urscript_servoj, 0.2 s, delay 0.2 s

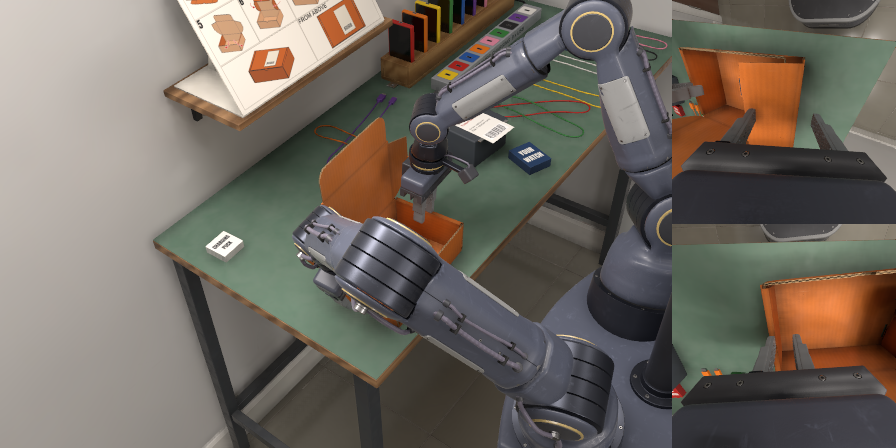R joints -30 35 -19 101 -14 47 22, 472 -120 86, 7 -1 -100, -1 100 -1, 24. L joints 14 33 24 104 -11 42 13, 470 102 91, 7 -44 -90, 2 90 -44, 80. Torso joints 512. Base. Camera -90 802 1054, 48 -56 -68, -80 -59 -8
servoj([-0.5266, 0.6146, -0.3391, 1.7610, -0.2404, 0.8222, 0.3892]) # right
rq_move(199) # right
servoj([0.2433, 0.5699, 0.4201, 1.8095, -0.1897, 0.7328, 0.2271]) # left
rq_move(69) # left
set_torso([0.512])
set_base([0.000, 0.000, 0.0000])

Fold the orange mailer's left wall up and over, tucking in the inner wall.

servoj([-0.5142, 0.6223, -0.3354, 1.7727, -0.2347, 0.7978, 0.3819]) # right
servoj([0.0958, 0.6378, 0.3222, 1.8154, -0.2763, 0.6611, 0.3549]) # left
rq_move(127) # left
